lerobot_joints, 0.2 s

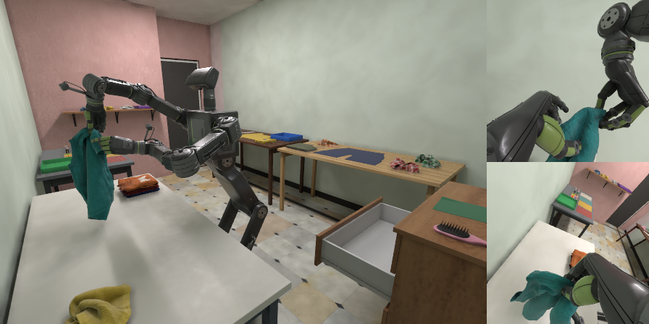R joints 123 0 -113 50 102 -113 140, 571 -95 1227, 20 8 -98, -14 -98 -11, 0, tips 13 39 124, 22 51 126, 2 50 126, -12 47 121, -28 49 110. L joints 73 27 -88 117 -26 -78 158, 544 -31 1184, 69 -72 -8, -68 -61 -41, 39, tips 15 -10 124, 15 -84 126, 6 -44 74, -10 -40 66, -22 -39 60. Torso joints 463. Base. Camera 642 1142 1370, -57 -78 -27, -81 59 -2
{"right_j1.pos": 123.1, "right_j2.pos": 0.1, "right_j3.pos": -113.4, "right_j4.pos": 50.2, "right_j5.pos": 101.6, "right_j6.pos": -113.1, "right_j7.pos": 140.3, "right_grip.pos": 0, "right_thumb_x.pos": 13.2, "right_thumb_y.pos": 39.4, "right_thumb_z.pos": 124.3, "right_index_x.pos": 21.9, "right_index_y.pos": 51.2, "right_index_z.pos": 125.9, "right_middle_x.pos": 1.5, "right_middle_y.pos": 49.8, "right_middle_z.pos": 125.6, "right_ring_x.pos": -12.5, "right_ring_y.pos": 47.0, "right_ring_z.pos": 121.4, "right_little_x.pos": -27.9, "right_little_y.pos": 49.0, "right_little_z.pos": 109.6, "left_j1.pos": 73.4, "left_j2.pos": 26.7, "left_j3.pos": -87.6, "left_j4.pos": 117.4, "left_j5.pos": -26.1, "left_j6.pos": -77.6, "left_j7.pos": 157.7, "left_grip.pos": 41, "left_thumb_x.pos": 15.0, "left_thumb_y.pos": -9.6, "left_thumb_z.pos": 124.4, "left_index_x.pos": 14.9, "left_index_y.pos": -84.4, "left_index_z.pos": 125.7, "left_middle_x.pos": 6.4, "left_middle_y.pos": -43.6, "left_middle_z.pos": 74.4, "left_ring_x.pos": -10.1, "left_ring_y.pos": -40.1, "left_ring_z.pos": 65.9, "left_little_x.pos": -21.6, "left_little_y.pos": -39.3, "left_little_z.pos": 59.7, "t1.pos": 462.9, "forward.pos": 0.0, "left.pos": 0.0, "turn_left.pos": 0.0}

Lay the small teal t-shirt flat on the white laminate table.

{"right_j1.pos": 123.1, "right_j2.pos": 0.1, "right_j3.pos": -113.3, "right_j4.pos": 50.2, "right_j5.pos": 101.6, "right_j6.pos": -113.1, "right_j7.pos": 140.3, "right_grip.pos": 0, "right_thumb_x.pos": 20.1, "right_thumb_y.pos": 78.3, "right_thumb_z.pos": 102.2, "right_index_x.pos": 18.0, "right_index_y.pos": 25.8, "right_index_z.pos": 113.8, "right_middle_x.pos": 5.5, "right_middle_y.pos": 38.1, "right_middle_z.pos": 119.2, "right_ring_x.pos": -12.5, "right_ring_y.pos": 47.0, "right_ring_z.pos": 121.4, "right_little_x.pos": -27.8, "right_little_y.pos": 49.0, "right_little_z.pos": 109.6, "left_j1.pos": 73.1, "left_j2.pos": 26.4, "left_j3.pos": -87.2, "left_j4.pos": 117.1, "left_j5.pos": -26.1, "left_j6.pos": -77.4, "left_j7.pos": 157.4, "left_grip.pos": 32, "left_thumb_x.pos": 15.0, "left_thumb_y.pos": -16.6, "left_thumb_z.pos": 124.4, "left_index_x.pos": 14.9, "left_index_y.pos": -80.4, "left_index_z.pos": 125.7, "left_middle_x.pos": 6.4, "left_middle_y.pos": -43.6, "left_middle_z.pos": 74.5, "left_ring_x.pos": -10.1, "left_ring_y.pos": -40.0, "left_ring_z.pos": 65.9, "left_little_x.pos": -21.4, "left_little_y.pos": -39.3, "left_little_z.pos": 59.7, "t1.pos": 463.0, "forward.pos": 0.0, "left.pos": -0.1, "turn_left.pos": 0.0}
